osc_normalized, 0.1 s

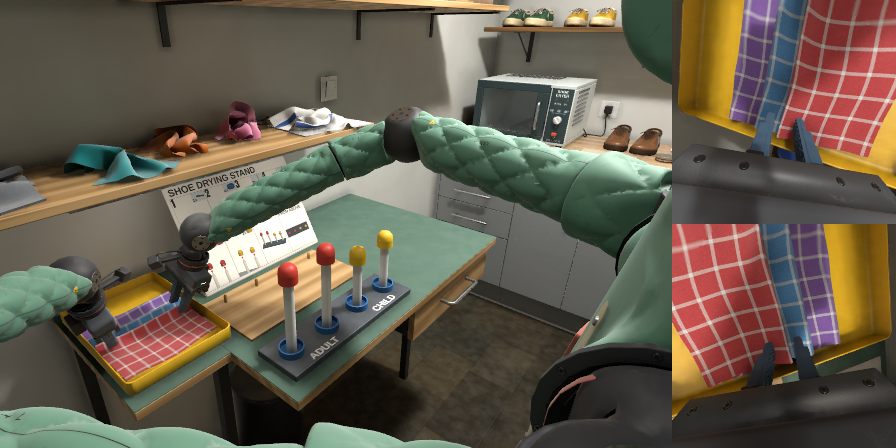R 974 10 41, 32 22 -92, 95 0 32, 27. L 975 178 42, 32 -22 -92, -94 0 -33, 27. Base. Camera 119 407 645, 60 -68 -42, -75 -66 0

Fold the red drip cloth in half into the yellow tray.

[-0.006, -0.001, 0.036, -0.004, -0.071, 0.000, 0.39, -0.010, -0.001, 0.034, -0.001, -0.064, 0.000, 0.39, 0.000, 0.000, 0.000]
